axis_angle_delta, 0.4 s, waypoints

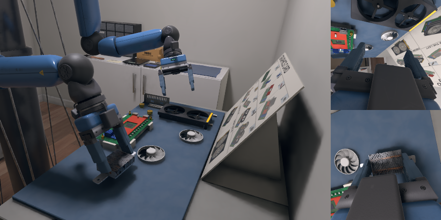R 478 -192 919, 48 -6 -87, -12 -99 0, 72. L 497 186 985, 40 -51 -77, 91 32 26, 94. Base. Camera 738 -577 1253, -32 86 -41, 93 37 6

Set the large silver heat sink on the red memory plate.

right position: -6.1 14.6 2.8; rotation: -0.02 0.05 1.00 4.7; gripper: 6.2
left position: 0.0 0.0 0.0
base: 0.0 0.0 0.0
